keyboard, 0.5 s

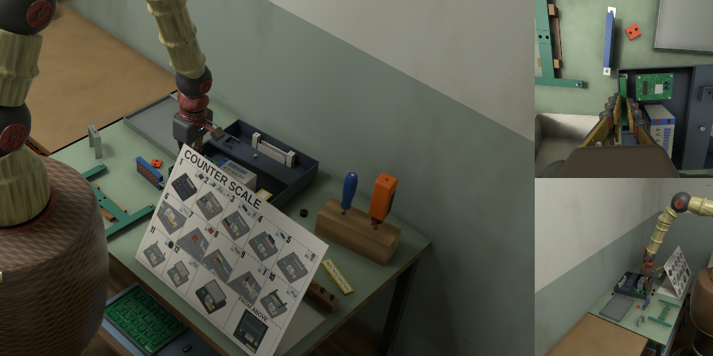R -88 1284 1469, 0 100 1, 61 -1 79, 11. Base. Camera 1367, 5 66 75, 100 -8 0

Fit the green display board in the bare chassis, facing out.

> f2 z15
